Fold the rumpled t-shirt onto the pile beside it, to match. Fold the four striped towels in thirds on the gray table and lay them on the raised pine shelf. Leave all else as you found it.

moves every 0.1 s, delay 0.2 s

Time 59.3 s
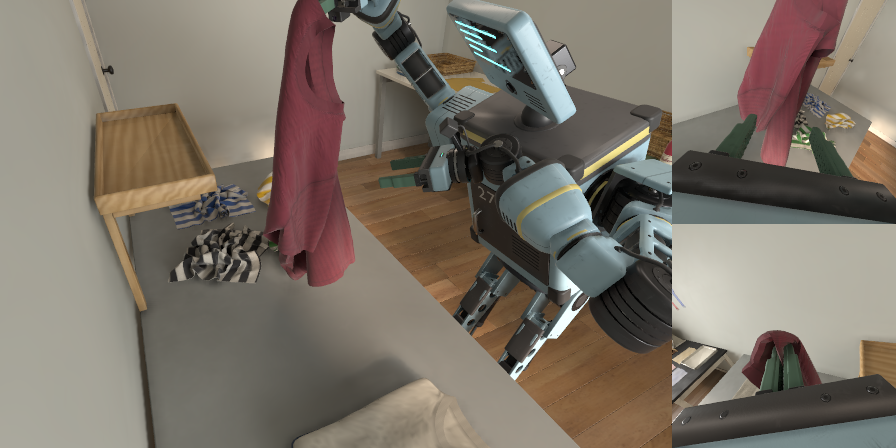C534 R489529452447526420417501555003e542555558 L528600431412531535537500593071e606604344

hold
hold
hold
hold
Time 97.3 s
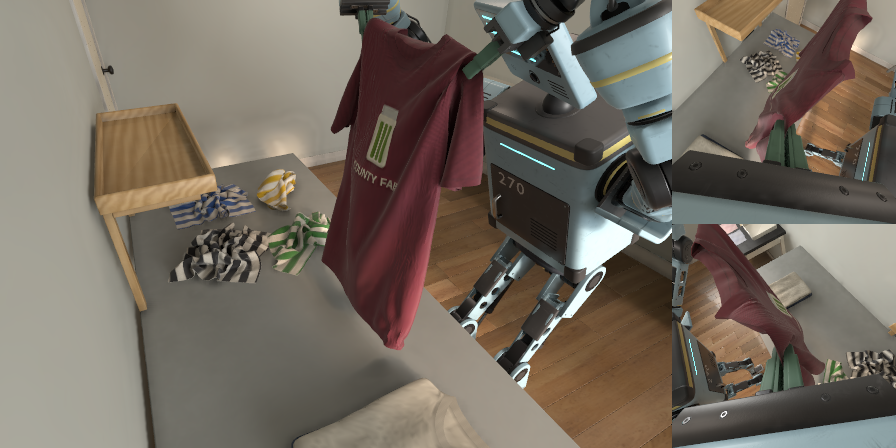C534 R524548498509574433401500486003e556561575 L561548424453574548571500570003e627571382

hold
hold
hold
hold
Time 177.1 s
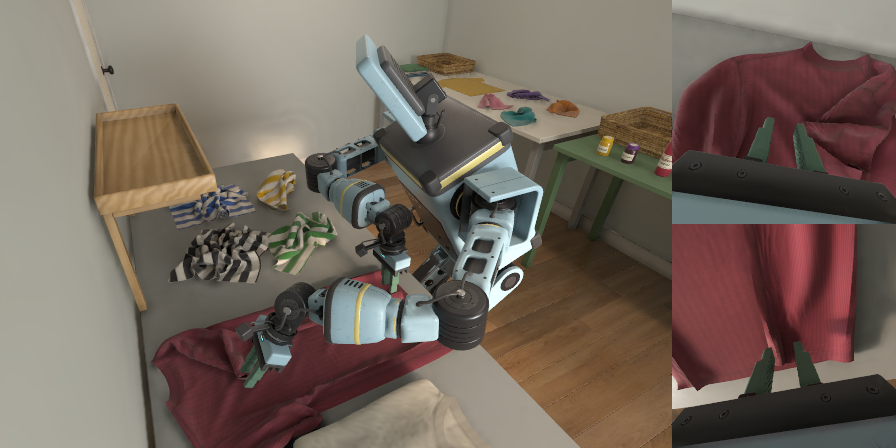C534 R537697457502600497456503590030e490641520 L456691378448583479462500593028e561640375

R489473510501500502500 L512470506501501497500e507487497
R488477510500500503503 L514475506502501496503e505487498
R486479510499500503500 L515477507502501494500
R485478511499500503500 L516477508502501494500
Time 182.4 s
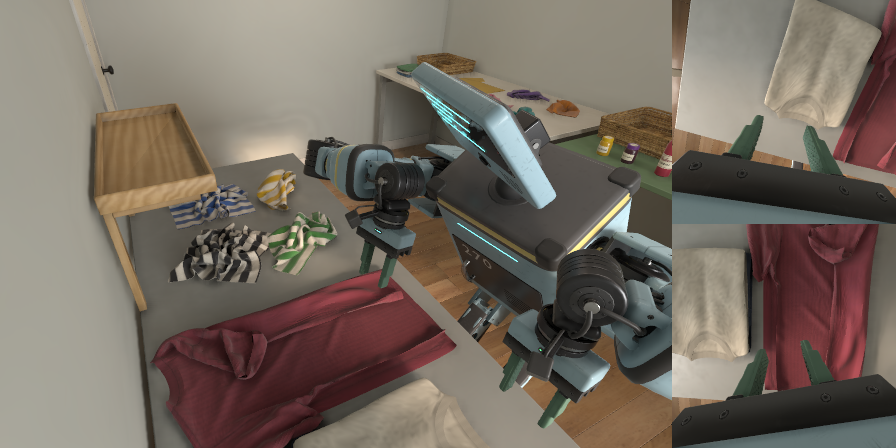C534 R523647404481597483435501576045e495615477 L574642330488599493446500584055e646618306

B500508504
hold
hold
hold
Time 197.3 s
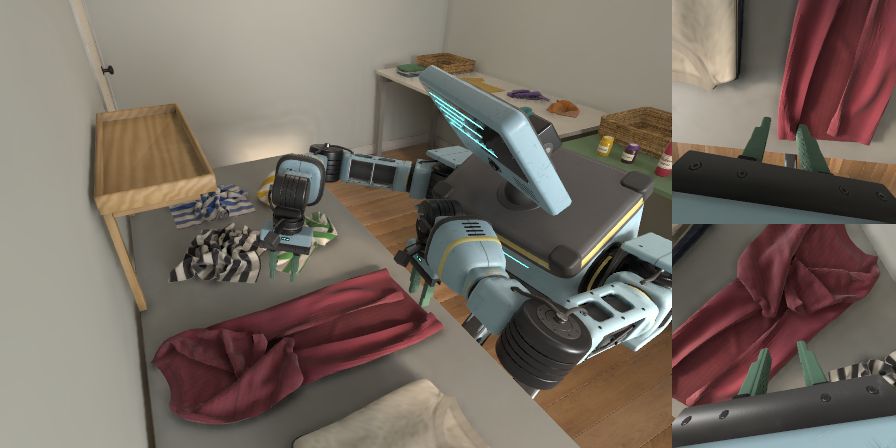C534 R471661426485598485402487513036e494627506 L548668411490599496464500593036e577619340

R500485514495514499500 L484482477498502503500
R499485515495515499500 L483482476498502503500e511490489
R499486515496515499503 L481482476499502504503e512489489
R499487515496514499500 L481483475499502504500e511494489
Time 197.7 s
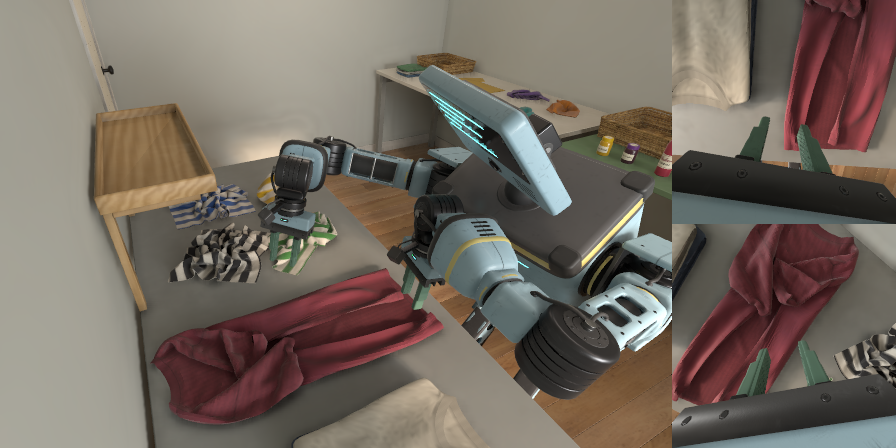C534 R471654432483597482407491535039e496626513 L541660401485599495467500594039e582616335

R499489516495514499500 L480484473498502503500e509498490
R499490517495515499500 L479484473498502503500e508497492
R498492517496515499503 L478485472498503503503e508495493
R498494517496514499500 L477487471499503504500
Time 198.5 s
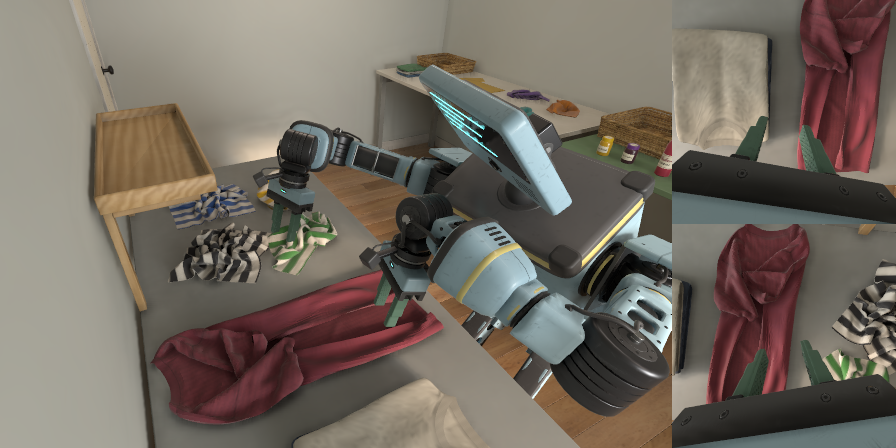C534 R470647446478595477428500570045e501626525 L525647379475597493473500596045e589613328

hold
R500500500
hold
R503505489 L504500497
R507515469501501500500 L511500491
R510523454501502500500 L516500485
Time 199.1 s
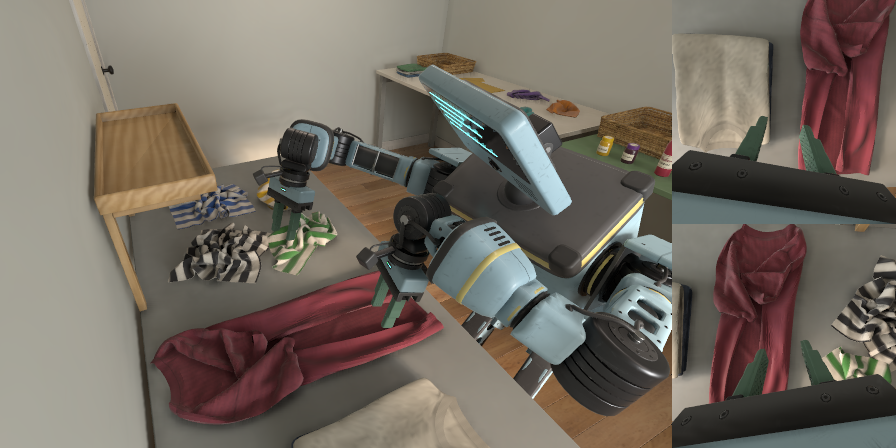C534 R470647445478595477428500570045e501626524 L525647379475597492473501596045e589613328

R511525450e487501463 L516500483
R511524454500502500500 L515500485
R511523457500502500500 L515500487
R510523458500502499500 L514500488
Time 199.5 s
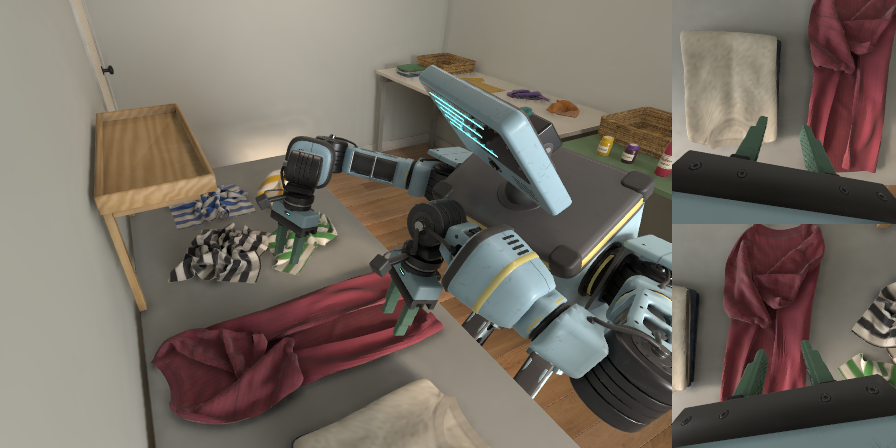C534 R474656426478595479430499571045e495627509 L531647373475597493473500596045e595614322

R509523460500502499500 L513500487
R508523462 L512500488
R508522465500502500500e498505468 L512500489e514499491
R507521468 L511500491
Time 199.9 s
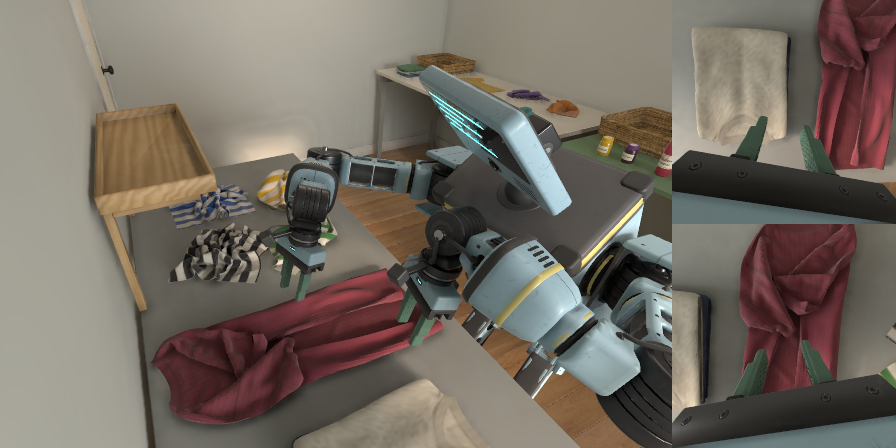C534 R478666409478596481432500574045e492630493 L537647368475597493473500596045e601616317

R506521470500502500500 L510499491
R505521473500502499500 L508500492
R504521476500502500500 L507500493
R504520479500502500500 L506500494
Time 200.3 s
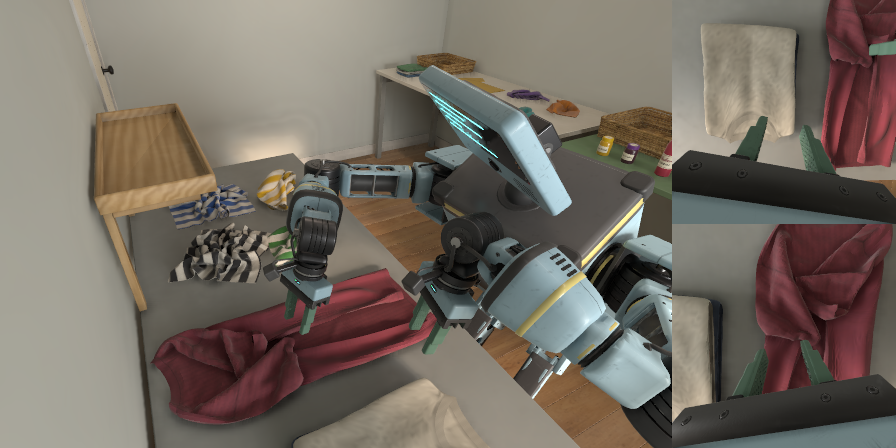C534 R481676395478596482435499576045e493633480 L542647364475597493473500596045e606616314

R503520482500502500500 L505500495
R502519485500502500500 L504500497
R500520488500502500500 L503500498
R499520491e502506491
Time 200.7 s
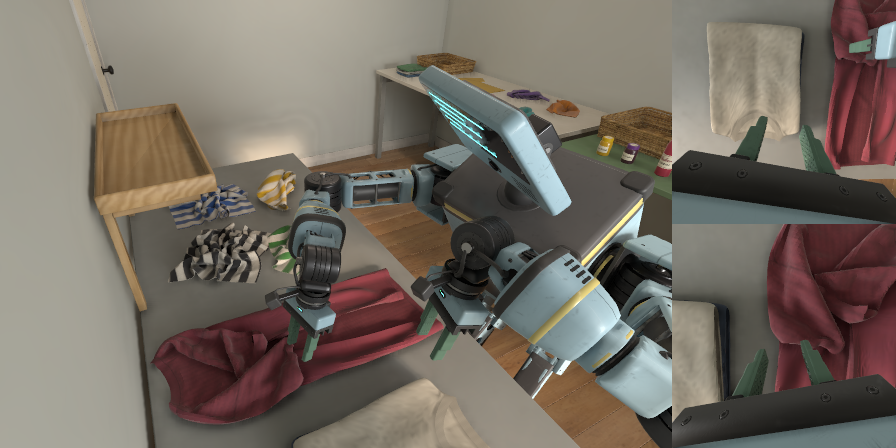C534 R482684386478596483437499578045e494637471 L544647361475597493473500596045e609616313

R499521493
R499520494
R499522495
R499521496
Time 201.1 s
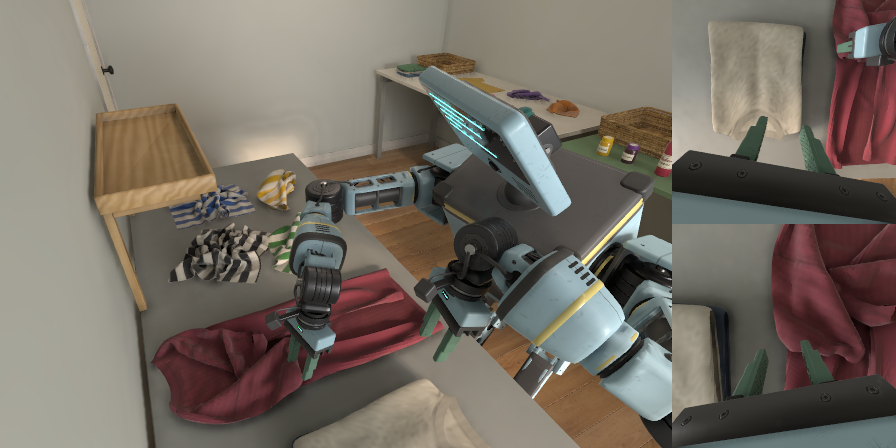C534 R482693383478596484438499579045e495641468 L545647361475597493473500596045e609616312

R499520496
R499516497
R499512498
R499506499
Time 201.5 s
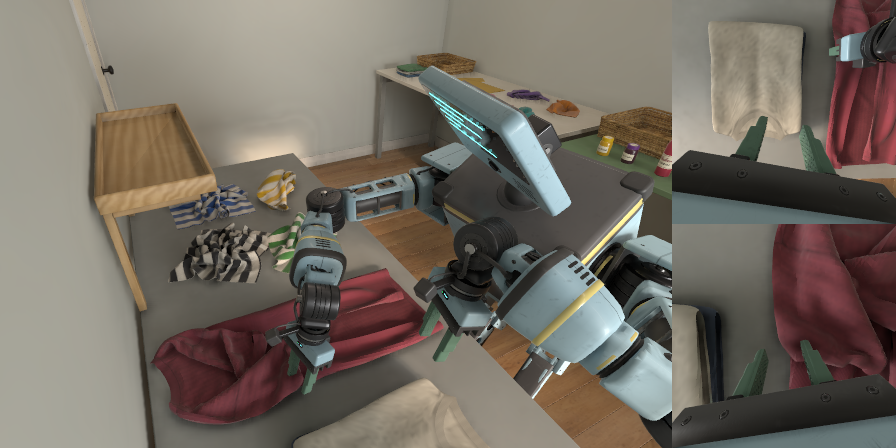C534 R482702381478596483438499579045e496646466 L545647361475597493473500596045e609616312

hold
hold
R500500500500500499460
R500500500500500499460
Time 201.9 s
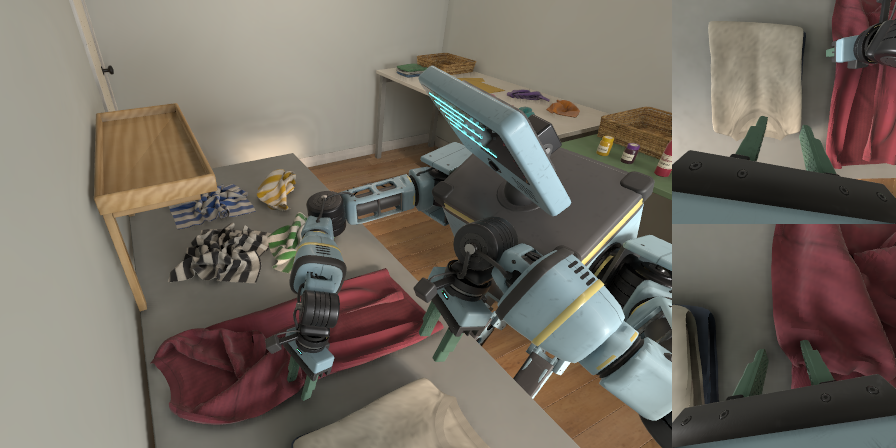C534 R481705380478596483438499579045e496647466 L545647361475597493473500596045e609616312

R500500500500500500463
hold
hold
hold
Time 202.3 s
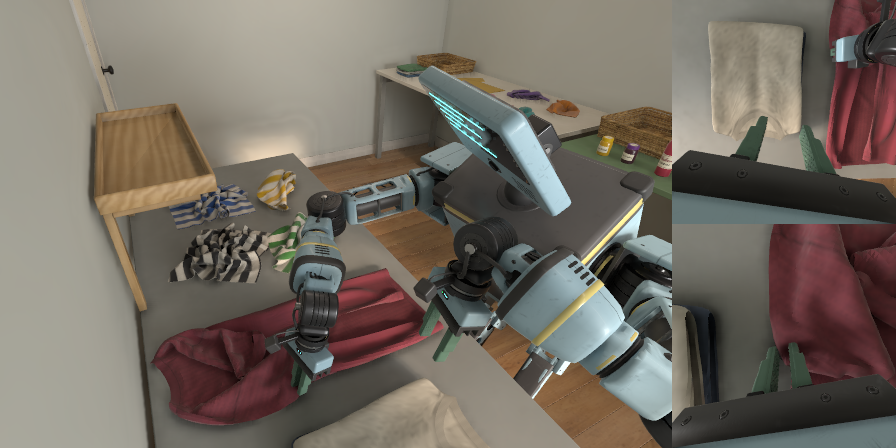C534 R481705380478596483438500579001e496647466 L545647361475597493473500596045e609616312

hold
hold
R496489501
R492478503500501500500
R490472503e498483504
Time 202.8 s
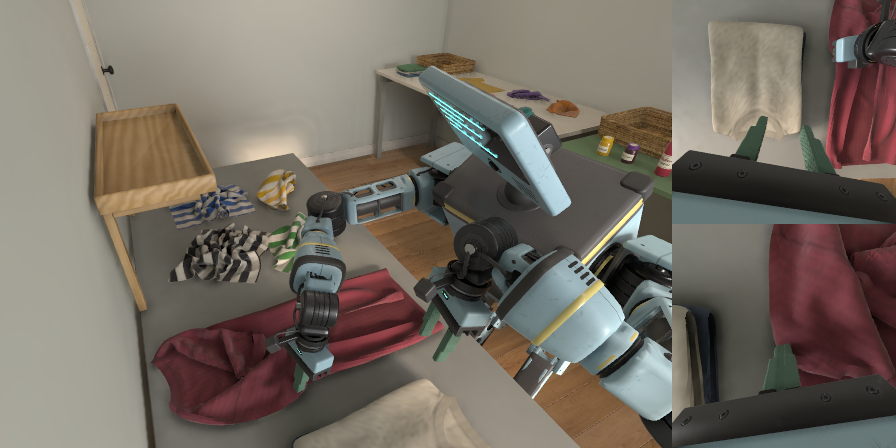C534 R481703380478596483438499578000e496646466 L545647361475597493473500596045e609616312

R490473503
R490473503
R491476503
R494485502
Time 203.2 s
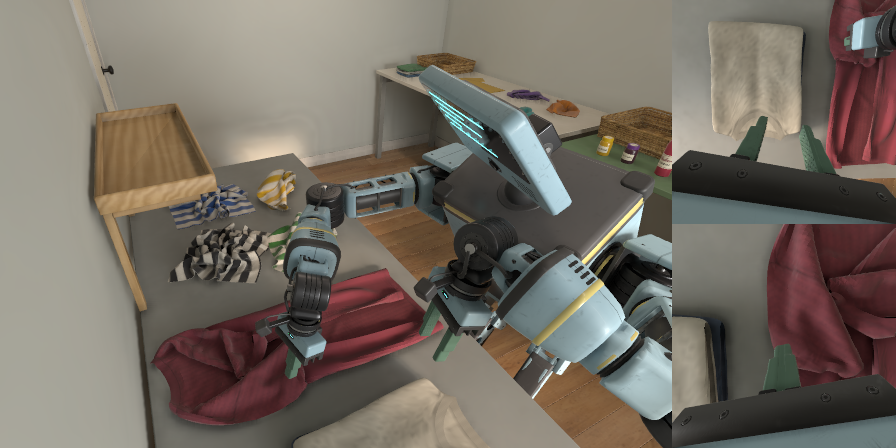C534 R477691382478596483439500579000e495640467 L545647361475597493473500596045e609616312

R498495501
R500500500
hold
hold
hold
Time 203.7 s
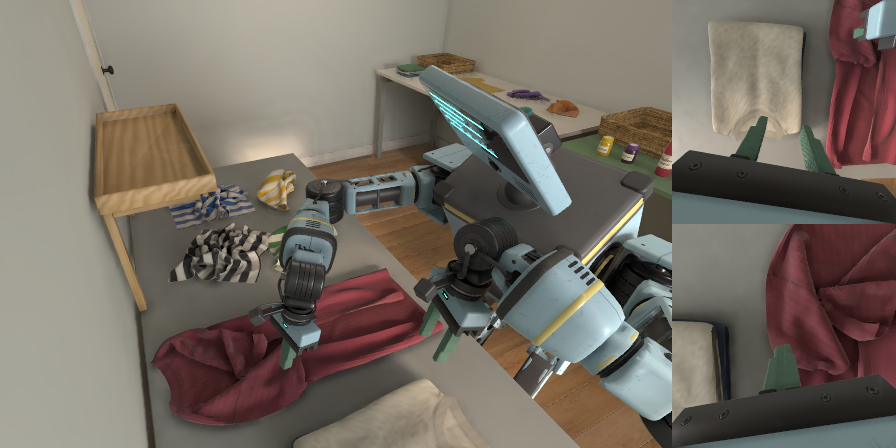C534 R475687382478596483439500579000e495638468 L545647361475597493473500596045e609616312

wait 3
R503507494500502499510
R506514488500504499519
R507517487500504499500
R506515488500504499514
R505515490501504499500
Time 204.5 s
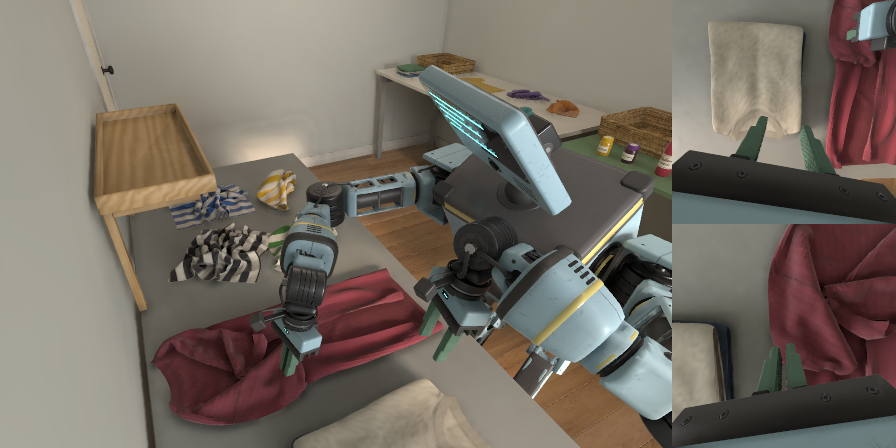C534 R477691379479596484442500581019e497640463 L545647361475597493473501596045e609616312

R504515492501504499509
R503514494500504499500
R502514497500504499500e502502494
R501514499e502504496
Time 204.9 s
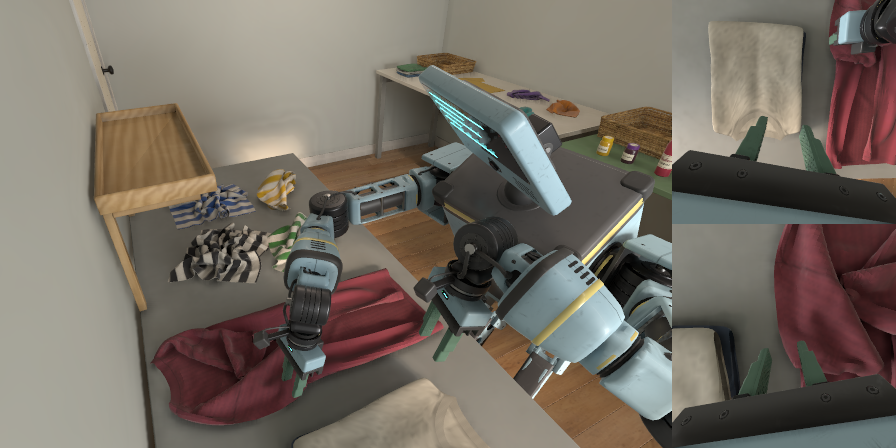C534 R479698375479597487447500585038e499644458 L545647361475597493473501596045e609616312

R500513499e502507498
R501515500e501507499
R500514500
R500511500
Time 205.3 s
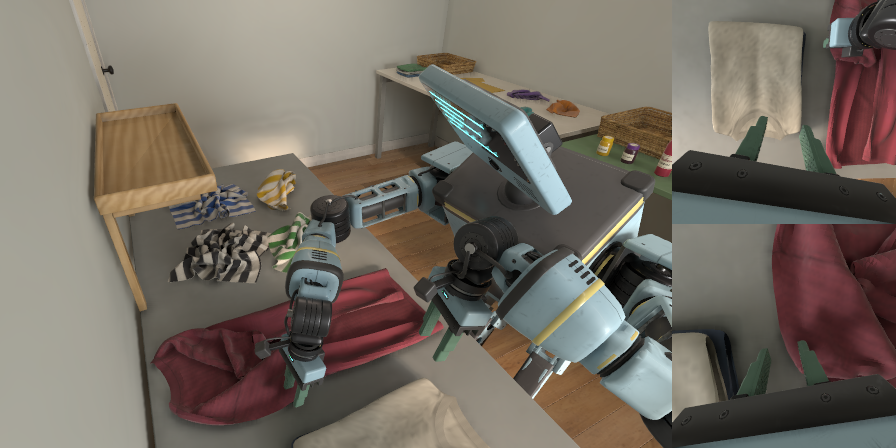C534 R479703374480597487449501586038e499646457 L545647361475597493473500596045e609616312

R500507500500500500491
hold
R499502502500500500488
R499502503
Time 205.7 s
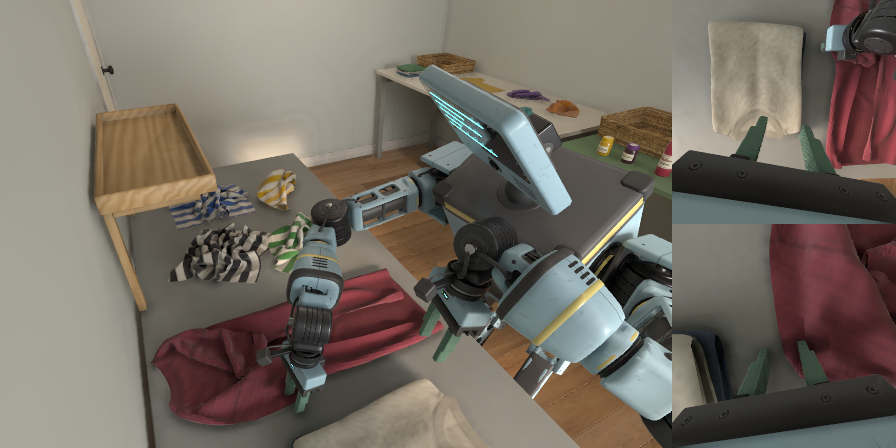C534 R479707375479597487449500586029e500647457 L545647361475597493473500596045e609616312

R498501503500500500491
R498502504
R499502504500500500495
R499501503500500500495
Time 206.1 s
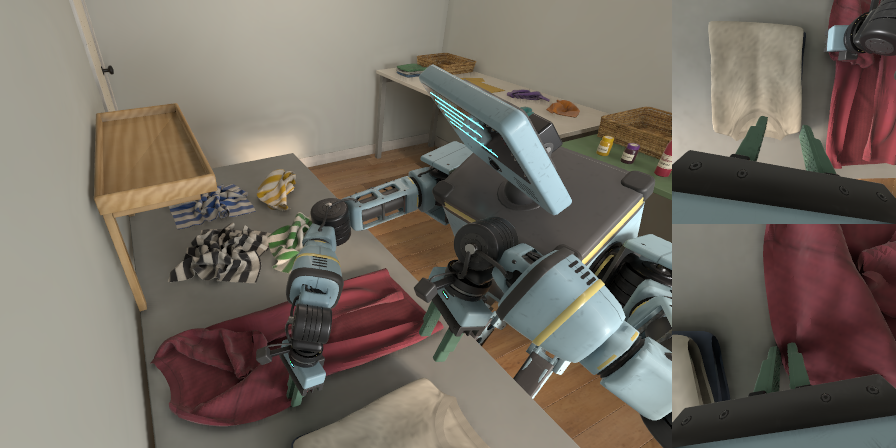C534 R478707376479597488449500586010e499647458 L545647361475597493473500596045e609616312

R499502502
hold
hold
hold
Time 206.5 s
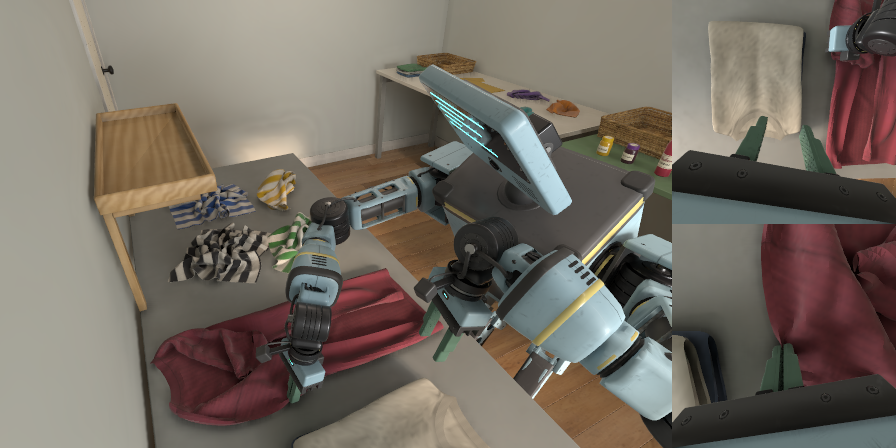C534 R478707376479597487449500586002e499647459 L545647361475597493473500596045e609616312

R497492503
R494482505
R492476504
R493477504
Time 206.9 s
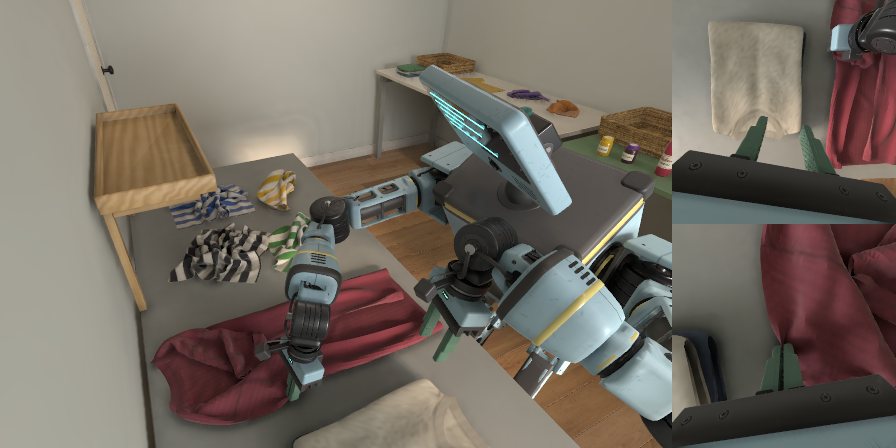C534 R477704377479597487449500586002e498646460 L545647361475597493473500596045e609616312

R493476504
R494478504
R496487502
R498495501
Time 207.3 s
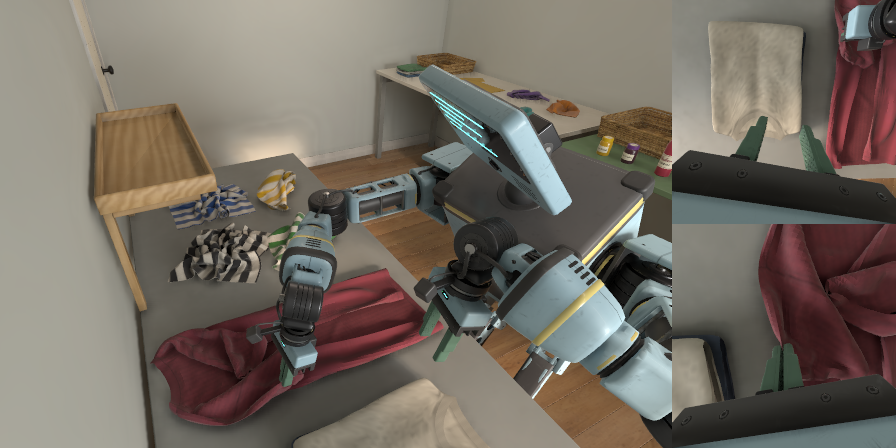C534 R474694379479597487449500586002e497641462 L545647361475597493473500596045e609616312

hold
hold
hold
R492492505500500501500
R484484510499500502500
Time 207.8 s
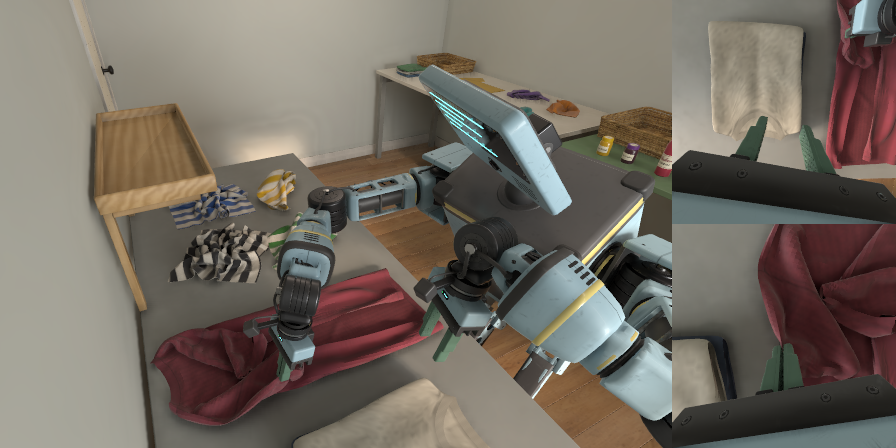C534 R474693379479597487449500586002e497641462 L545647361475597493473500596045e609616312

R480481513498500503500e495488514
R481484513498500503500
R481487513498500503500
R481490513499500503500
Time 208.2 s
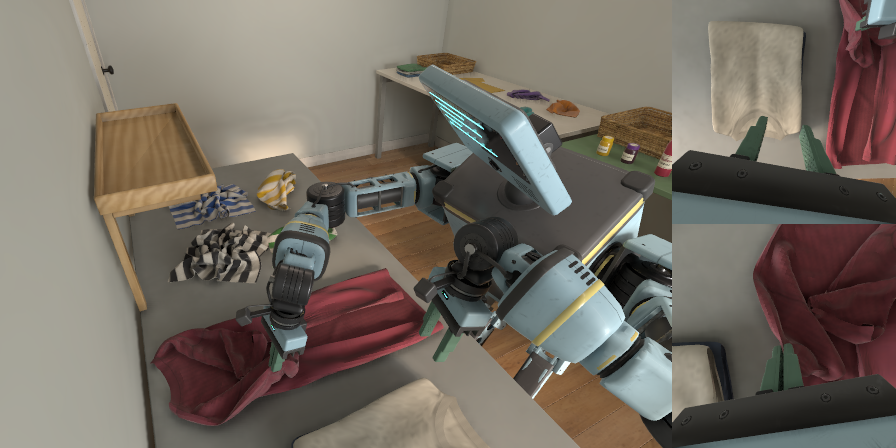C534 R467687384476596486449500586002e495637467 L545647361475597493473500596045e609616312

R481494513499500503500
R482496512498500503500
R482500513
R483502513499500502500
